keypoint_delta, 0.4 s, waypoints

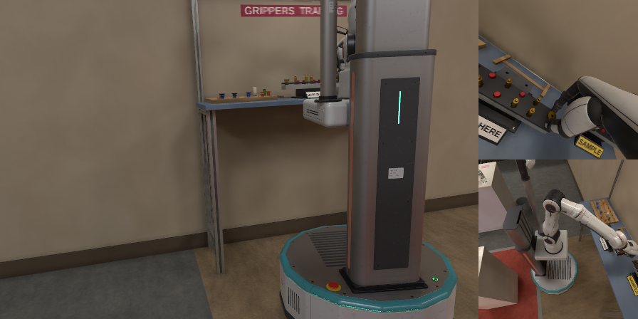R 525 -26 1848, 1 100 3, -21 -3 98, 6, tips 32 44 179, 32 85 181, 8 57 91, -14 54 84, -30 54 77. Base. Camera 934, -1 21 98, 100 5 0

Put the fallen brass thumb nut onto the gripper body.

R498500496497500505511500495t501508498i499491497m500499500r500500499l500500500 B500500500
